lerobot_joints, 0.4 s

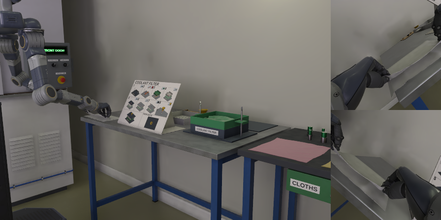R joints 85 25 -111 79 0 -3 29, 533 -152 893, 49 21 -85, 82 22 53, 0, tips 12 44 124, 21 46 124, 2 50 127, -13 47 122, -27 49 109. L joints 54 40 -121 79 -54 -34 114, 533 82 893, 49 -20 -85, -83 18 -53, 0, tips 13 -46 124, 22 -52 126, 3 -51 125, -13 -47 122, -28 -49 109. Torso joints 737. Base. Camera -513 -1880 1270, 67 72 -17, 73 -68 -1
{"right_j1.pos": 85.2, "right_j2.pos": 24.5, "right_j3.pos": -111.4, "right_j4.pos": 79.1, "right_j5.pos": -0.1, "right_j6.pos": -2.5, "right_j7.pos": 28.8, "right_grip.pos": 0, "right_thumb_x.pos": 11.7, "right_thumb_y.pos": 43.6, "right_thumb_z.pos": 123.6, "right_index_x.pos": 21.4, "right_index_y.pos": 46.0, "right_index_z.pos": 124.2, "right_middle_x.pos": 2.4, "right_middle_y.pos": 50.1, "right_middle_z.pos": 127.3, "right_ring_x.pos": -13.0, "right_ring_y.pos": 47.1, "right_ring_z.pos": 121.6, "right_little_x.pos": -27.1, "right_little_y.pos": 49.1, "right_little_z.pos": 109.1, "left_j1.pos": 53.6, "left_j2.pos": 40.4, "left_j3.pos": -120.7, "left_j4.pos": 79.0, "left_j5.pos": -54.3, "left_j6.pos": -34.3, "left_j7.pos": 114.0, "left_grip.pos": 0, "left_thumb_x.pos": 13.5, "left_thumb_y.pos": -45.7, "left_thumb_z.pos": 123.7, "left_index_x.pos": 21.6, "left_index_y.pos": -52.3, "left_index_z.pos": 126.2, "left_middle_x.pos": 3.1, "left_middle_y.pos": -50.9, "left_middle_z.pos": 125.5, "left_ring_x.pos": -12.5, "left_ring_y.pos": -46.9, "left_ring_z.pos": 122.0, "left_little_x.pos": -27.9, "left_little_y.pos": -49.0, "left_little_z.pos": 108.8, "t1.pos": 737.3, "forward.pos": 0.0, "left.pos": 0.0, "turn_left.pos": 0.0}

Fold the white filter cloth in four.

{"right_j1.pos": 87.6, "right_j2.pos": 23.9, "right_j3.pos": -113.4, "right_j4.pos": 78.7, "right_j5.pos": -0.6, "right_j6.pos": -1.5, "right_j7.pos": 28.4, "right_grip.pos": 0, "right_thumb_x.pos": 21.5, "right_thumb_y.pos": 85.4, "right_thumb_z.pos": 96.1, "right_index_x.pos": 17.4, "right_index_y.pos": 23.1, "right_index_z.pos": 111.1, "right_middle_x.pos": 5.9, "right_middle_y.pos": 33.8, "right_middle_z.pos": 117.7, "right_ring_x.pos": -13.0, "right_ring_y.pos": 47.0, "right_ring_z.pos": 121.6, "right_little_x.pos": -27.1, "right_little_y.pos": 49.0, "right_little_z.pos": 109.1, "left_j1.pos": 54.7, "left_j2.pos": 39.5, "left_j3.pos": -121.8, "left_j4.pos": 78.5, "left_j5.pos": -56.5, "left_j6.pos": -34.4, "left_j7.pos": 115.4, "left_grip.pos": 0, "left_thumb_x.pos": 22.1, "left_thumb_y.pos": -87.2, "left_thumb_z.pos": 96.9, "left_index_x.pos": 18.4, "left_index_y.pos": -25.3, "left_index_z.pos": 112.6, "left_middle_x.pos": 5.1, "left_middle_y.pos": -38.0, "left_middle_z.pos": 118.4, "left_ring_x.pos": -12.5, "left_ring_y.pos": -46.8, "left_ring_z.pos": 122.0, "left_little_x.pos": -27.9, "left_little_y.pos": -49.8, "left_little_z.pos": 108.7, "t1.pos": 737.3, "forward.pos": -0.1, "left.pos": 0.1, "turn_left.pos": 0.0}
